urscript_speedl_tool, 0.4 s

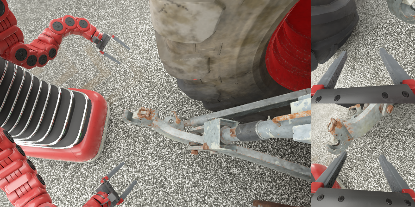R -154 841 26, 45 65 61, 55 34 -76, 80. L -213 857 621, 75 58 -31, -61 44 -67, 80. Camera 1324, -4 93 37, 100 5 0

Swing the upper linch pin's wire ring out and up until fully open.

speedl(in_tool([-0.062, 0.033, 0.060, 0.00, 0.00, 0.00]), a=5) # right
rq_move(0) # right
speedl(in_tool([-0.064, 0.041, 0.053, 0.00, 0.00, 0.00]), a=5) # left
rq_move(0) # left
